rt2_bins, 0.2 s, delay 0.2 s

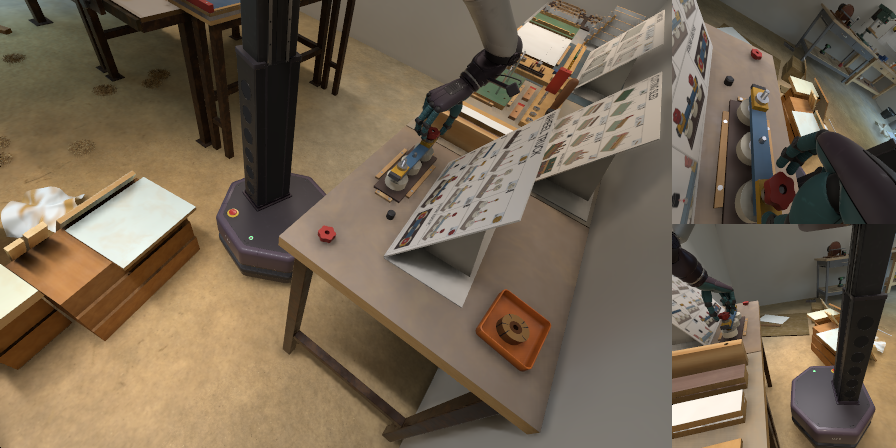R 434 186 921, 0 0 -100, -29 -96 0, 50, tips 15 14 124, 24 79 125, 6 80 126, -10 40 66, -21 39 60. Base. Camera 794 -542 1412, -40 48 -78, 61 77 17

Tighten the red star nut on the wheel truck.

0 128 128 128 127 127 217 122 128 128 128 128 128 128 128 128 128 128 128 128 128 128 128 128 128 128
